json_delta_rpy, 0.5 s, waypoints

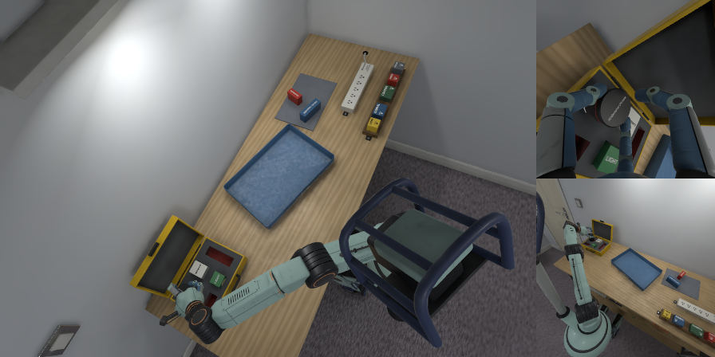R 583 501 998, 75 -11 -65, 21 -90 38, 52, tips 0 -39 147, 20 12 143, -35 20 147. Base. Camera 123 391 2085, 30 -33 -90, -89 -44 -14

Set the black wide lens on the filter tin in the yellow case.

{"arm": {"position": {"x": 1.6, "y": -1.3, "z": -10.8}, "rotation": {"roll": -0.4, "pitch": 1.0, "yaw": 0.0}, "grip": 0.26, "thumb": {"thumb_x": 0.0, "thumb_y": 11.9, "thumb_z": -2.5}, "index": {"index_x": -0.1, "index_y": 0.0, "index_z": 0.1}, "middle": {"middle_x": 11.7, "middle_y": -13.8, "middle_z": -4.1}}, "base": {"forward": -0.1, "left": 0.0, "turn_left": 0.0}}
